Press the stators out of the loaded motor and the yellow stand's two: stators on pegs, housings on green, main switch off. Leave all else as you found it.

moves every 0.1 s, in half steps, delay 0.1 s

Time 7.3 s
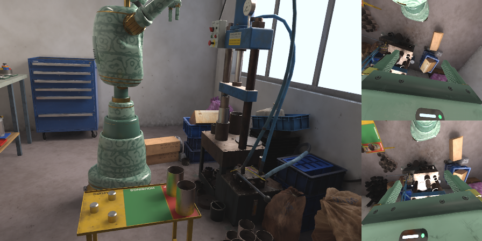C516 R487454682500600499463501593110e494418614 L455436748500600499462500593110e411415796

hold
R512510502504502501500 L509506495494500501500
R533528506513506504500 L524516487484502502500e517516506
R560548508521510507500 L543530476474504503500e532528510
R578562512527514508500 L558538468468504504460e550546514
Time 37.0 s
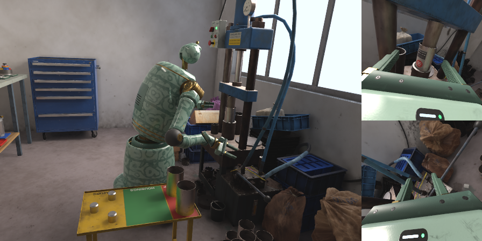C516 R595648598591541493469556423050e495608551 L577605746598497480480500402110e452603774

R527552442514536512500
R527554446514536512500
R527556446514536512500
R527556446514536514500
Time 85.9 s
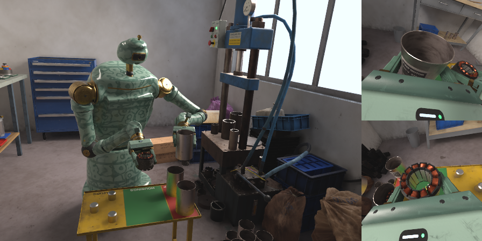C516 R464626507538550422410500456077e381634563 L508607520504528404400500496083e537603638

R403562483498526500500 L436518416498498500500
R409568484498524500500 L436518416500498500500
R416570487500524500500 L434518416500498500500
R432558491500518500500 L437526420
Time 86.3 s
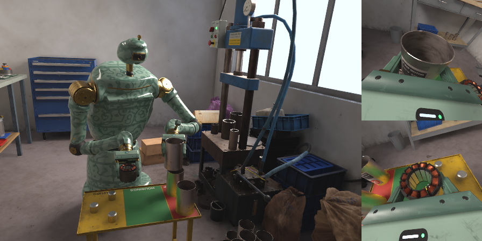C516 R442643502522550416403500475077e361632567 L494613499506528404400500494083e523615612

R451542494500514502500 L439536423500498500500
R473520497 L447552432500498500500
L452566440
R499494504 L459582451498498500500
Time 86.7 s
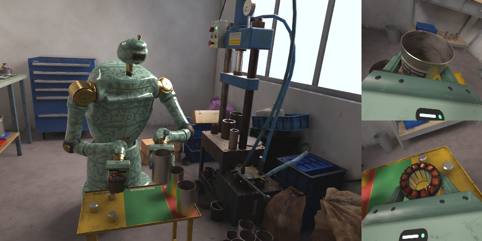C516 R434651500514550415401500483077e357631568 L483620485507528404400500493083e513618601

L466588460
L472590469
L479584477
L486572488
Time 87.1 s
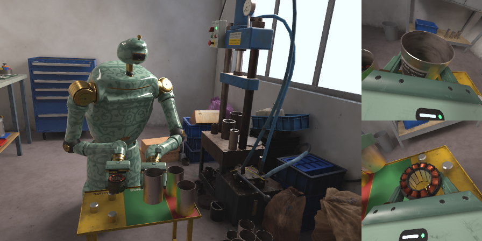C516 R434652501514550415401500483077e357631568 L476638475508527404400500492083e500621595

L494556497
L498542502e472510504
L499532504
L500518502
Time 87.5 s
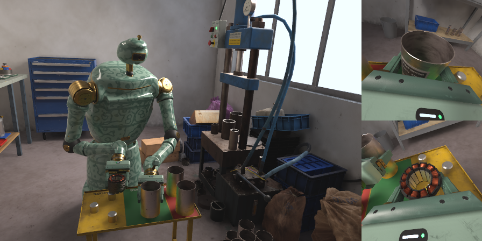C516 R434652501514550415401500483077e357631568 L474652473508527404400500492083e492623594

L500506502500498500525
hold
L500500502500500500500
hold
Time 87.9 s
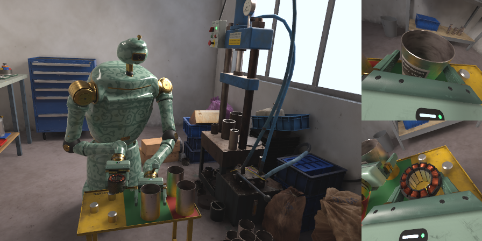C516 R434652501514550415401500483077e357631568 L474654473509527404400500491108e490624594

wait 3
L500496502
hold
L502496502
hold
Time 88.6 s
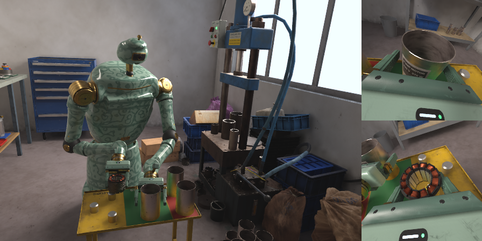C516 R434652501514550415401500483077e357631568 L475654473508528404400500491108e491624594

hold
hold
L495486527
L495472555
L495458581500500498500
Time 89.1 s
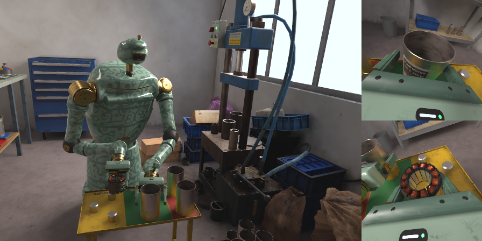C516 R434652501514550415401500483077e357631568 L475653475508528404400500491108e492624596

L496446591501498494500
L496430591502494488500
L499416583504492483500
L504406574507490479500
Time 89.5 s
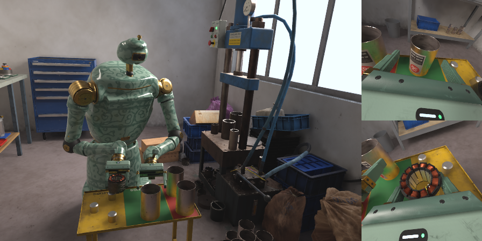C516 R434652501514550415401500483077e357631568 L474643492511528405401505490108e499628610

L507404572507490475500
L516414577505490477500
L527432583504492483500
L544472587501498494500
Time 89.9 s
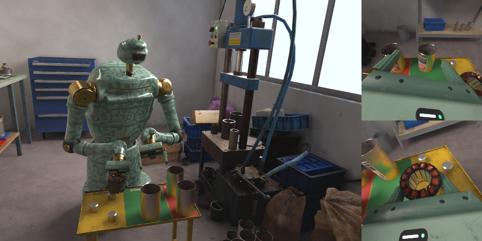C516 R434652501514550415401500483077e357631568 L475625508522530407403521484108e500629618

L560510585499502504500
L566542574496506515500
L565560564492510519500
L564568558493510521500
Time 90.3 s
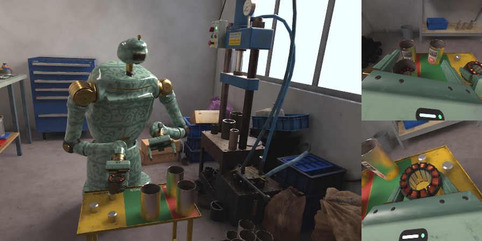C516 R434652501514550415401500483077e357631568 L486625525520531407403519485108e512625636

L560568555493510521500
L548556546494508519500
L537540533496508513500
L518520518499504506500
